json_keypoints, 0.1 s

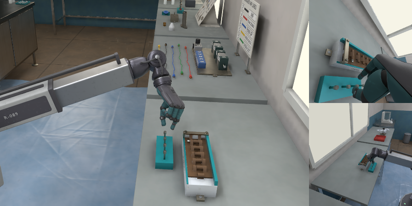R 476 -589 987, -35 6 -94, -13 -99 -2, 7, tips 15 29 122, 15 66 123, 6 36 87, -9 31 78, -18 32 70. Base. Camera -461 -1048 1583, 78 44 -44, 50 -86 4
{"arm": {"points": [517.4, -596.4, 1099.8, 477.7, -575.3, 987.7, 474.2, -602.1, 987.1], "thumb": [15.0, 29.2, 121.9], "index": [15.2, 66.1, 122.7], "middle": [6.1, 36.4, 86.9], "ring": [-9.0, 31.2, 78.0], "little": [-18.5, 32.3, 69.9]}, "base": [0.0, 0.0, 0.000]}

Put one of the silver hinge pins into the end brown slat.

{"arm": {"points": [544.8, -573.5, 1087.8, 498.8, -549.5, 978.7, 493.3, -576.2, 978.6], "thumb": [15.3, 28.9, 122.0], "index": [15.1, 65.4, 122.8], "middle": [6.0, 36.5, 86.9], "ring": [-8.8, 31.2, 77.2], "little": [-17.9, 32.1, 70.7]}, "base": [0.0, 0.1, 0.000]}
